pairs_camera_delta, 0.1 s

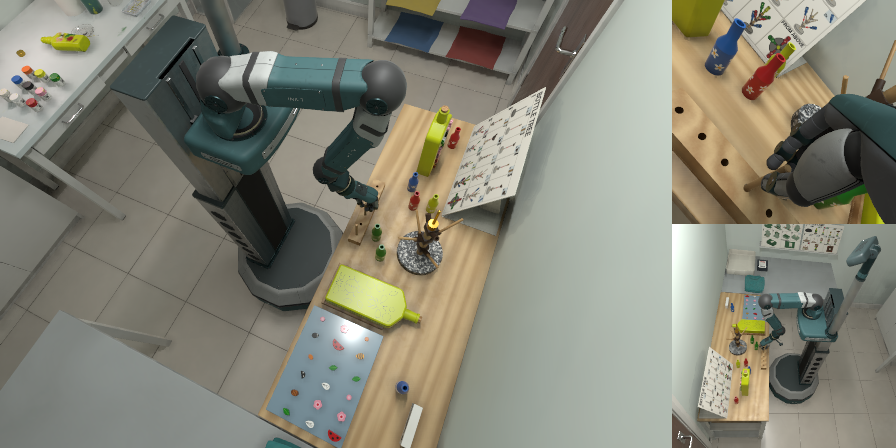R 97 -63 1185, 5 40 92, 98 17 -13, 3, tips 16 37 125, 21 56 126, 4 54 125. Base. Camera 1163, -6 -40 -91

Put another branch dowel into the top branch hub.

position x=+0 y=-1 z=-3 rotation rx=-0.1 ry=+0.0 rz=+0.0 grip=-3 thumb thumb_x=-1 thumb_y=+4 thumb_z=+0 index index_x=+0 index_y=-5 index_z=+0 middle middle_x=+0 middle_y=-4 middle_z=+0 | base forward=+0 left=+0 turn_left=+0.0
